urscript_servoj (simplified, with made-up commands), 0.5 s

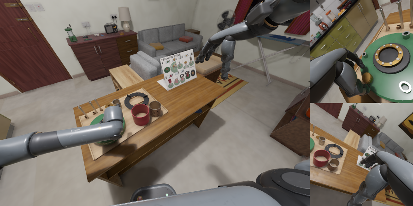R joints 36 91 6 114 -83 91 -157, 438 -244 486, 1 0 -100, 97 25 1, 96, tips 17 -13 122, 29 106 123, 6 107 125, -18 107 121. L joints 47 62 -74 129 52 -115 167, 432 236 107, 2 0 -100, 0 -100 0, 28, tips 17 -15 123, 26 -77 125, 6 -44 75, -13 -40 66. Torso joints 705. Camera 129 -10 660, 68 -8 -73, -12 -99 0
right: servoj([0.6350, 1.5843, 0.1080, 1.9888, -1.4535, 1.5836, -2.7449])
right: rq_move(0)
right: set_thumb([0.017, -0.013, 0.122])
right: set_index([0.029, 0.106, 0.123])
right: set_middle([0.006, 0.107, 0.125])
right: set_ring([-0.018, 0.107, 0.121])
left: servoj([0.8221, 1.0860, -1.2844, 2.2546, 0.9032, -2.0071, 2.9102])
left: rq_move(180)
left: set_thumb([0.017, -0.015, 0.123])
left: set_index([0.026, -0.077, 0.125])
left: set_middle([0.006, -0.044, 0.075])
left: set_ring([-0.013, -0.040, 0.066])
set_torso([0.705])

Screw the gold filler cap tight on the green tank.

right: servoj([0.6337, 1.5829, 0.1061, 1.9875, -1.4547, 1.5821, -2.7464])
left: servoj([0.8800, 1.0771, -1.3172, 2.2270, 0.9821, -2.0121, 2.9378])
left: rq_move(179)
left: set_middle([0.006, -0.043, 0.074])
left: set_ring([-0.013, -0.041, 0.066])
